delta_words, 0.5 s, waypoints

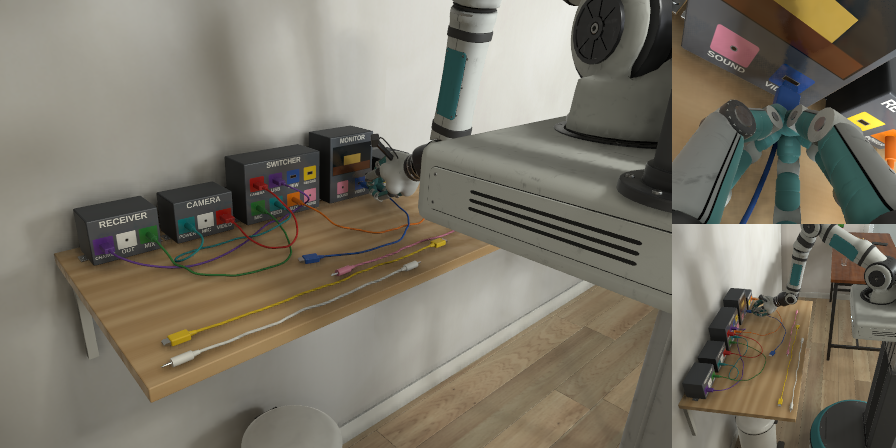R 97 369 1163, -49 47 73, 87 27 40, 5, tips 0 -9 146, 4 0 144, 7 9 148, -3 11 144, -9 -3 144. Base. Camera 1336, 0 38 93, 100 -1 0

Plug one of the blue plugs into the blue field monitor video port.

R left 2 away 3 tipnear 1 ccw 1 tipright 1 open 11t500521486i476506480m480473475r511479483l522508483 B500500500
